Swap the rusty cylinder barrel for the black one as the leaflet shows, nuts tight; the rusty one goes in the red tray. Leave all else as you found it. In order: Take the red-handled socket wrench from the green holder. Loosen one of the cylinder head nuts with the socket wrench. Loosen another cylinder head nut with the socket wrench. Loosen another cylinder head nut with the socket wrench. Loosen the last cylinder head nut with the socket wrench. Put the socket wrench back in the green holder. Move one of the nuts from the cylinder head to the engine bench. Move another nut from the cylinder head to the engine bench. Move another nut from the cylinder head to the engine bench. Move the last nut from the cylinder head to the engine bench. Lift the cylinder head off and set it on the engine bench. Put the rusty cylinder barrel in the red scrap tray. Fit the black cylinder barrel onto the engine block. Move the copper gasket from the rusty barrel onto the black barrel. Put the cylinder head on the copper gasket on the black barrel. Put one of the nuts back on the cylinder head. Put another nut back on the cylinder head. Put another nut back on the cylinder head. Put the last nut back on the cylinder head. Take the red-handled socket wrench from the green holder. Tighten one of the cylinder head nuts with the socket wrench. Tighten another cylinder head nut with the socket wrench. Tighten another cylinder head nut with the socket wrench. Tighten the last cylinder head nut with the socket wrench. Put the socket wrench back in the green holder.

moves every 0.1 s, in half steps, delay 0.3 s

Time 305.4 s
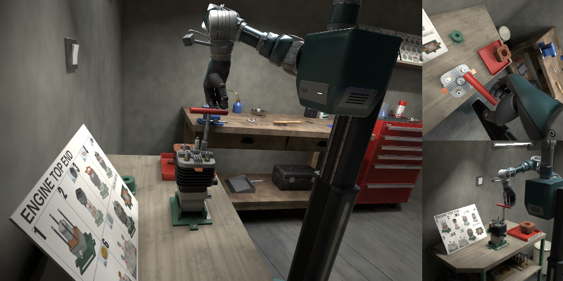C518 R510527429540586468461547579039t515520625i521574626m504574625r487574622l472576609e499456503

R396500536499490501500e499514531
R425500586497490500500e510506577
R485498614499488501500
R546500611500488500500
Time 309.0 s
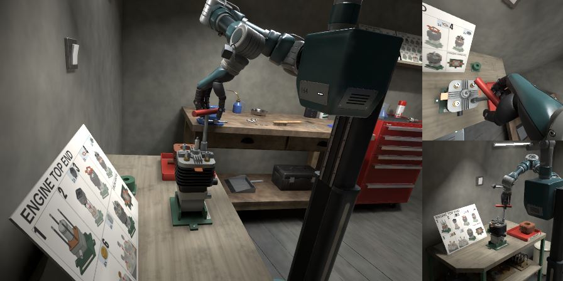C518 R500533431508600500410507542039t515520625i521574626m504574625r487574622l472576609e497454494

hold
hold
Rt500503500i500497500m500498500r500497500l500498500
Rt500506500i500494500m500495500r500494500l500495500
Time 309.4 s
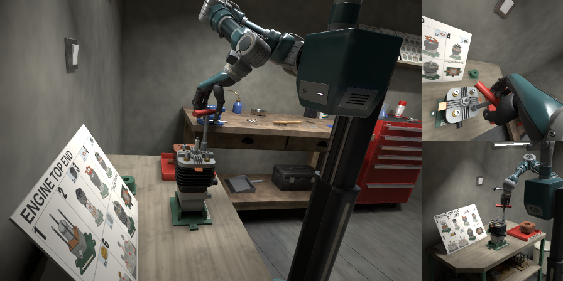C518 R499534431499600500410499543039t515520625i521574626m504574625r487574622l472576609e497454490

hold
Rt499505500i500494500m500495500r500494500l500495500
Rt499505500i500494500m500495500r500494500l500495500
Rt500505500i500494500m500495500r500494500l500495500
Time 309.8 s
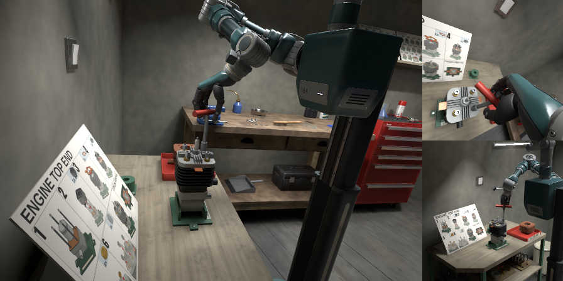C518 R499534430500600500410500543029t516525625i521569626m504570625r487569622l472572609e497454490

Rt500505500i500494500m500495500r500494500l500495500
Rt500505500i500494500m500495500r500494500l500495500
Rt500505500i500494500m500495500r500494500l500495500
Rt500505500i500494500m500495500r500494499l500495500
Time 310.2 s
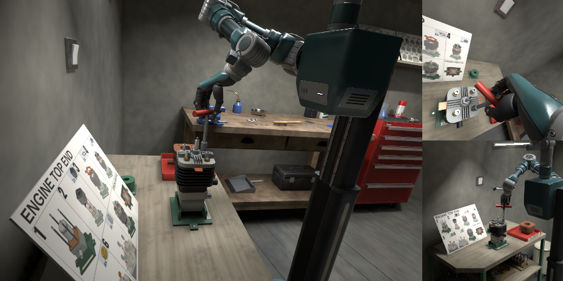C518 R499534430500600500410500543017t515530625i521562626m504564625r487562622l472566609e497454490

Rt500506500i500493500m500495500r500494499l500495500
Rt500501499i500499499m500495500r500494500l500494500
Rm500495500l500494500
R501500499m500495500
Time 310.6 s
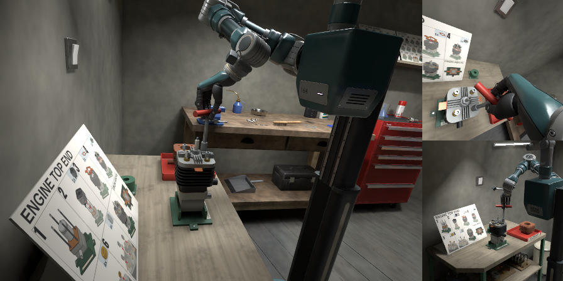C518 R499534430500600500410500543008t515534625i521557627m504558625r487554621l472559609e497454490

Rt500509498i500493499m500499499r500497500l500495500
Rt502522493i499487496m500497497
Rt503529489i499484494m500495496
Rt502528489l501498499
